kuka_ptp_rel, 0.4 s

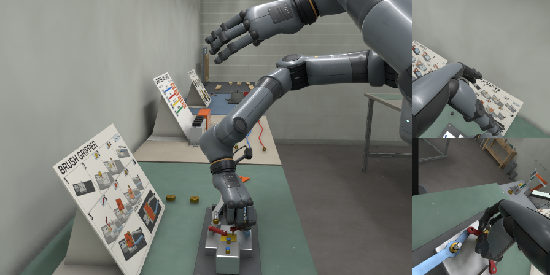R joints 75 48 -88 90 123 -53 -71, 521 -52 62, -1 -2 -100, -34 94 -1, 0, tips 17 34 107, 25 54 109, 6 44 66, -13 42 58. L joints 77 57 -33 119 -127 89 -54, 540 2 500, 49 -68 -55, -80 -60 4, 96, tips 17 13 122, 29 -106 123, 6 -107 125, -18 -107 121. Torso joints 684. Base. Camera 599 853 505, 0 -97 -23, -100 0 0

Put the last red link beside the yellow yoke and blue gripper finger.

R: PTP_REL {A1 -0.24, A2 -0.12, A3 -0.06, A4 -0.11, A5 -0.20, A6 0.29, A7 0.13}
R: GRIP(0.4)
